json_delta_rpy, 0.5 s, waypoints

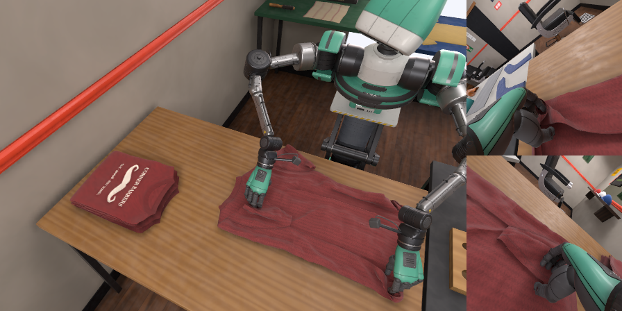R 616 -255 821, 0 0 -100, 100 1 0, 34, tips 15 23 124, 21 71 126, 4 72 125, -13 69 121, -28 71 110. L 725 209 819, 2 0 -100, -96 -27 -2, 21, tips 15 -22 125, 15 -73 125, 6 -43 74, -10 -40 66, -21 -39 60. Base. Camera 1207 -60 1746, -60 -31 -74, -43 90 -3

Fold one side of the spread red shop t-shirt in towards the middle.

{"right": {"position": {"x": 0.3, "y": 0.0, "z": -0.1}, "grip": 0.31, "thumb": {"thumb_x": 0.1, "thumb_y": 2.6, "thumb_z": 0.0}, "index": {"index_x": 0.0, "index_y": -3.0, "index_z": 0.0}, "middle": {"middle_x": 0.0, "middle_y": -1.3, "middle_z": 0.0}, "ring": {"ring_x": 0.0, "ring_y": -2.2, "ring_z": 0.5}, "little": {"little_x": 0.0, "little_y": -2.1, "little_z": -0.5}}, "left": {"position": {"x": 0.0, "y": 0.5, "z": -1.3}, "rotation": {"roll": 0.0, "pitch": 0.2, "yaw": 0.1}, "grip": 0.00, "thumb": {"thumb_x": 0.9, "thumb_y": -17.9, "thumb_z": -3.8}, "index": {"index_x": 1.5, "index_y": 16.2, "index_z": -3.1}, "middle": {"middle_x": 0.3, "middle_y": 0.1, "middle_z": -3.1}, "ring": {"ring_x": 0.0, "ring_y": -0.7, "ring_z": -3.0}, "little": {"little_x": 0.3, "little_y": 0.0, "little_z": -3.2}}, "base": {"forward": 0.0, "left": 0.1, "turn_left": 0.0}}
